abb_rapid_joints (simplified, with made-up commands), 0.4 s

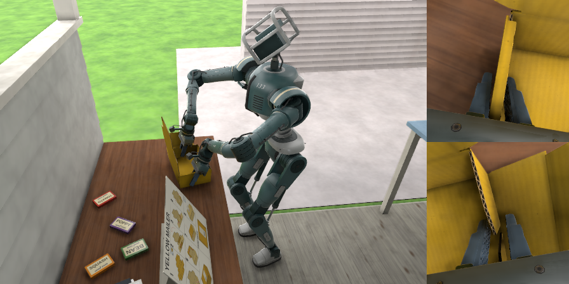R joints 78 32 -107 101 57 -64 78, 478 -114 816, 29 2 -96, 3 -100 -1, 22. L joints 79 28 -115 104 38 -70 93, 485 126 806, 51 12 -85, 0 -99 -14, 17. Torso joints 412. Base. Camera 741 1298 1839, -25 -79 -56, -95 30 0
T_ROB_R: MoveAbsJ [78.3,32.2,-107.3,100.5,57.3,-63.9,78.0], v10, fine, tool0;
T_ROB_R: g_MoveTo 22.4;
T_ROB_L: MoveAbsJ [78.7,28.5,-115.2,103.6,38.0,-70.2,93.2], v10, fine, tool0;
T_ROB_L: g_MoveTo 16.9;
Set_torso [412.4];
Set_base [0.0,0.0,0.0];

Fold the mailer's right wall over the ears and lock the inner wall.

T_ROB_R: MoveAbsJ [78.2,32.1,-107.3,100.5,57.3,-64.0,78.1], v10, fine, tool0;
T_ROB_R: g_MoveTo 16.4;
T_ROB_L: MoveAbsJ [78.5,27.6,-115.6,103.1,37.5,-71.6,93.7], v10, fine, tool0;
T_ROB_L: g_MoveTo 15.6;
